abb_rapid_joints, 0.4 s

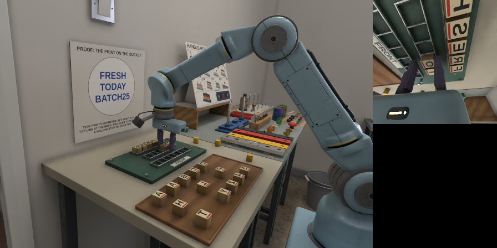R joints -17 33 -9 89 -14 70 78, 594 103 37, -1 0 -100, 100 -1 -1, 35. Torso joints 331. Camera 170 663 291, 50 -83 -25, -84 -53 8
MoveAbsJ [-17.0,32.6,-9.2,89.1,-13.5,69.7,77.6], vmax, fine, tool0;
g_MoveTo 35.2;
Set_torso [331.5];

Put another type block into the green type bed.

MoveAbsJ [-17.6,30.7,-9.4,88.5,-14.8,72.7,77.1], vmax, fine, tool0;
